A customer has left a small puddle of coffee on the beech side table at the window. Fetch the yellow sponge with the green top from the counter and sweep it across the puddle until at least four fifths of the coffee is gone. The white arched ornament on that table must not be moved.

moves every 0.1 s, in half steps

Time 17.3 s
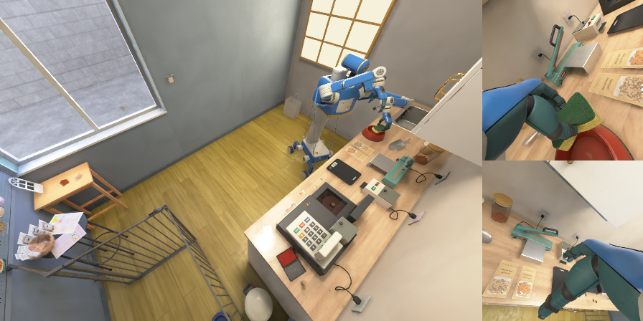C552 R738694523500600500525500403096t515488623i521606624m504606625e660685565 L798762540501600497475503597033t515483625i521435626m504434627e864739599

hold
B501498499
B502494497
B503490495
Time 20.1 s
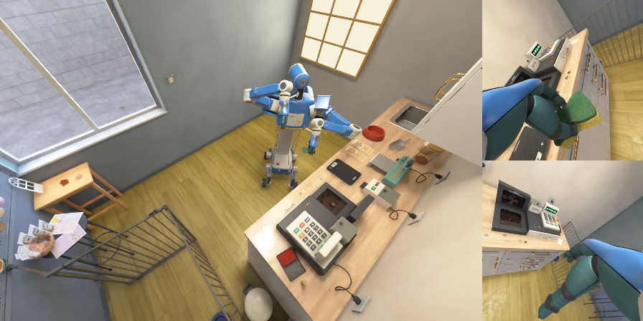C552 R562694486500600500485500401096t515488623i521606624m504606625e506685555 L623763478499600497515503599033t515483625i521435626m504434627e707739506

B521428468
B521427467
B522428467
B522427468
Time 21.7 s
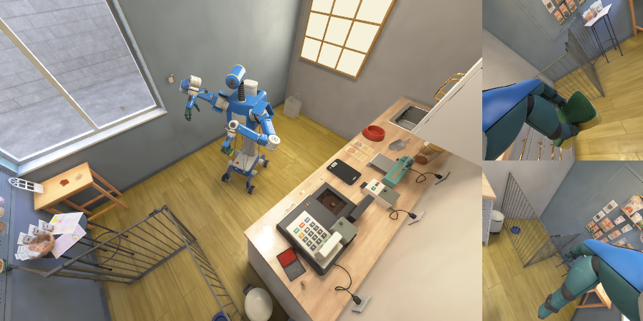C552 R405694514500600500452500412096t515488623i521606624m504606625e378685597 L460762485499600497548503588033t515483625i521435626m504434627e550739482

B514456480
B513460482
B511464484
B510467485
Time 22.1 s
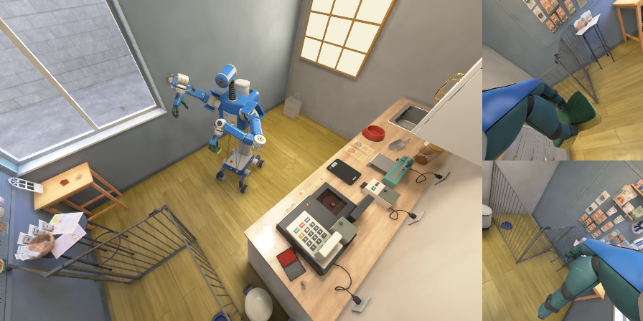C552 R381694523500600500447500415096t515488623i521606624m504606625e359685608 L435762491499600497553503585033t515483625i521435626m504434627e524739483

B509470487
B509474488
B507478490
B506483492
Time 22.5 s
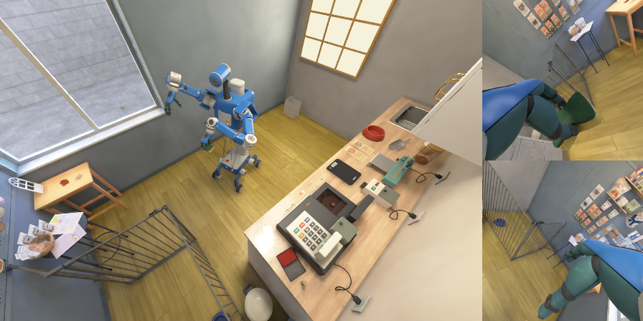C552 R367694530500600500444500417096t515488623i521606624m504606625e348685615 L419762496499600497556503583033t515483625i521435626m504434627e508739484

B504487494
B503490496
B502494498
hold
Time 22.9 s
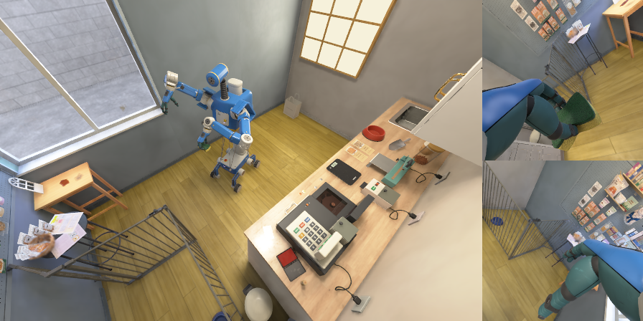C552 R361694532500600500443500418096t515488623i521606624m504606625e343685618 L413762498498600497557503582033t515483625i521435626m504434627e502739485

hold
hold
hold
hold
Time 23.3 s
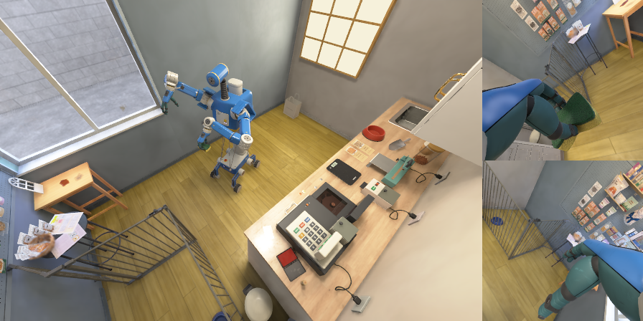C552 R362694532500600500443500418096t515488623i521606624m504606625e343685618 L414762497498600498557503582033t515483625i521435626m504434627e502739485

hold
R501498502
R502500499
R506504493
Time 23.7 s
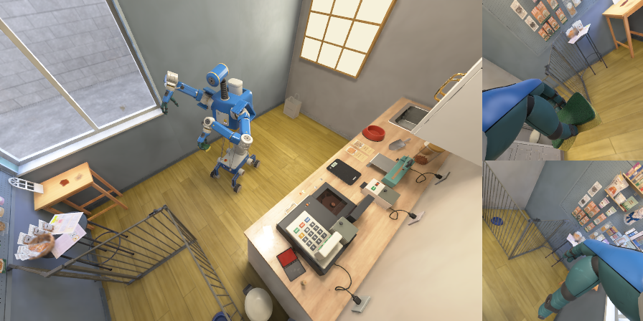C552 R362694532500600500443500418096t515488623i521606624m504606625e343685618 L414762497498600497557503582033t515483625i521435626m504434627e502739485

R507512486497498499500
R508520477495496498500e490518482
R510526472495496498500e488526477
R514534466494496496500e487528471
